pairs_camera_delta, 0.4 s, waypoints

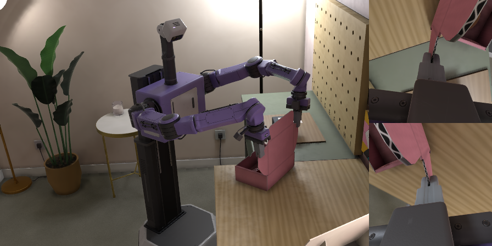R 306 123 1728, 22 83 50, 65 26 -71, 2. L 510 5 1942, 1 96 27, -85 -14 50, 2. Base. Camera 1063, -8 -90 -42

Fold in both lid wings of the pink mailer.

R: position x=-19 y=-11 z=+36 rotation rx=+2.0 ry=+37.0 rz=+11.9 grip=-2 | L: position x=-39 y=+2 z=+15 rotation rx=-7.8 ry=-33.6 rz=-17.6 grip=-2 | base forward=+0 left=+0 turn_left=+0.0
